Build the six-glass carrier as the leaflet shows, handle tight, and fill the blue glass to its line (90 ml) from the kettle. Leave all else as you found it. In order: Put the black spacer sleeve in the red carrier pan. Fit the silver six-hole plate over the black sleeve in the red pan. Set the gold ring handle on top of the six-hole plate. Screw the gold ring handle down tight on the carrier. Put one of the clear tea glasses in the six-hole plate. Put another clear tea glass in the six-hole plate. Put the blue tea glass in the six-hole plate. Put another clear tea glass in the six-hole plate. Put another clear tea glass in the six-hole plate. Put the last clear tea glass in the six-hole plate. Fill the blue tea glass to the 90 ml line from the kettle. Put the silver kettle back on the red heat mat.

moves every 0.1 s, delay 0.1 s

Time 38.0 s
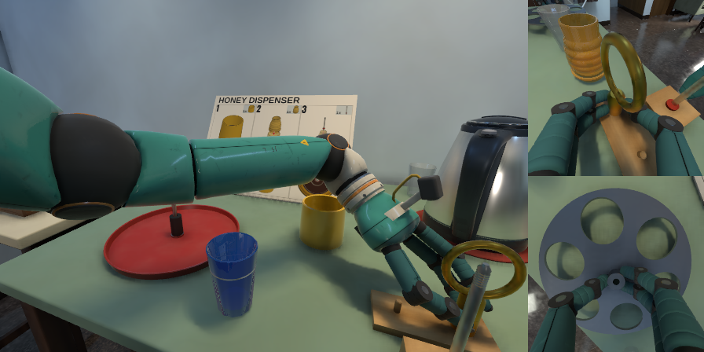C518 R659552268494600506576500565013t500483645i512514646m488513646e633469201 L552555300553558438424500435015t500517645i512484646m488484646e457515300 E520518

Lm500510497
hold
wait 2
R494482503500501500500 L500488500
R488464506500503500500 L498477501
R485452508500504500500 L489473509500495499500
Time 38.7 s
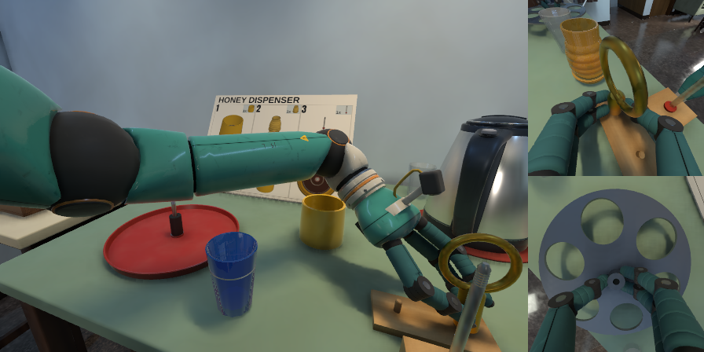C518 R657546269494600507577500564013t500483645i512514646m488513646e633468200 L552552300553558438424500435015t500517645i512485646m488484646e457515300 E520518

R484449508500504500500 L478476517499489500500
R483447508500504500500 L470476524499484500500
R483448508500504500500 L467476527500482500500
R483449508499505501500 L465478528500481500500
R483448509499505501500 L465478527499482499500
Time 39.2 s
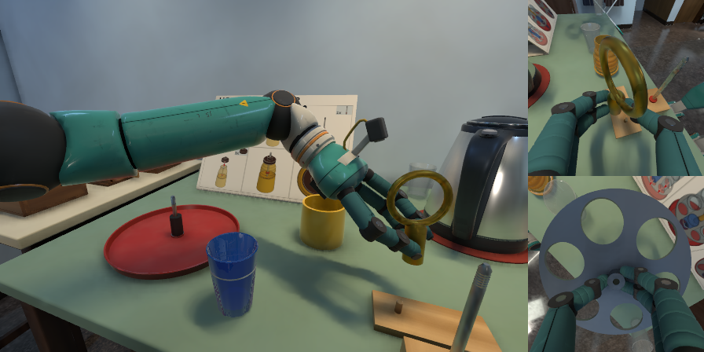C518 R649519273495600507582500557013t500482645i512514646m488513646e632458197 L539539312567558453443500418015t500517645i512485646m488484646e437513303 E520518

R482448510500504500500 L469480525499484499500
R479451511500504500500 L475484520500487500500
R472459515500507500500e497491516 L486491511500492500500
R464468519500510500500e497492520 L495497504e495497498
R458480522500512500500e497496523 L500499501e500501501
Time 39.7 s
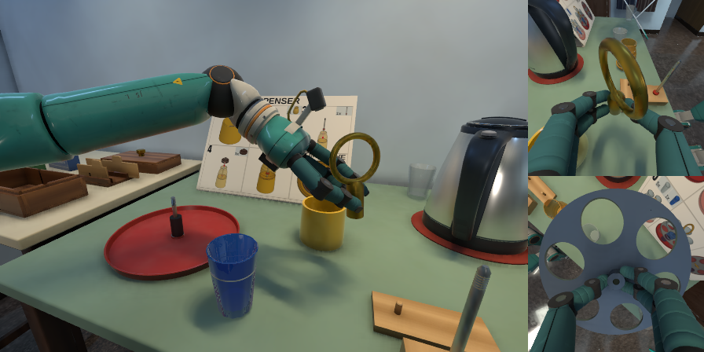C518 R634493281496600508589500545013t500482645i512514646m488513646e630453204 L526532322577557470463500407015t500517645i512485646m488484646e418510302 E520518

R454492524499513500500e497501526
R451496525500513500500e495501530
R451497525500513500500e494502529
R451499524500513501500e492502532
R453501524500513501500e490502533
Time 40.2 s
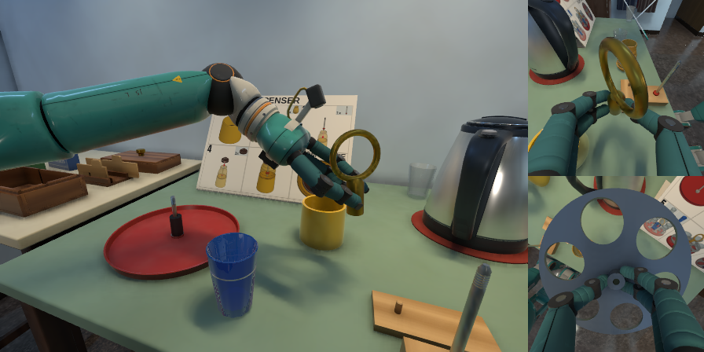C518 R610490293498600508597500525013t500482645i512514646m488513646e628452217 L526531322576557470463500407015t500517645i512485646m488484646e418510302 E520518

R459499522500511500500e488499532
R467499517500508500500
R481500509500505500500
hold
R500499499i500485494
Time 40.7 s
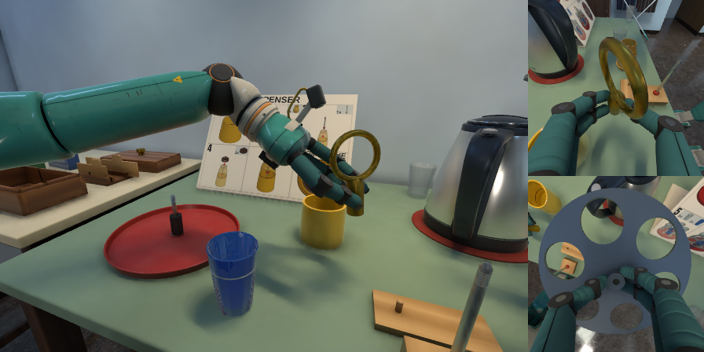C518 R593490302500600508600500509013t500482645i512514646m488513646e623452231 L527531322576557470463500407015t500517645i512485646m488484646e419510302 E520518

hold
B500500501
B500503509
B500507523
B500511538
